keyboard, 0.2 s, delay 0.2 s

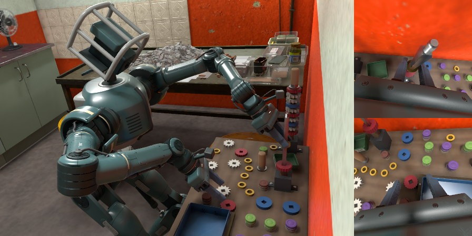R 62 645 731, 65 76 -4, -7 1 -100, 63. L 288 550 824, 58 74 -34, -50 0 -87, 27. Base. Camera 741, -5 46 89, 99 12 0

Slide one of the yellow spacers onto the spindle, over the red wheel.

L> f16 x3
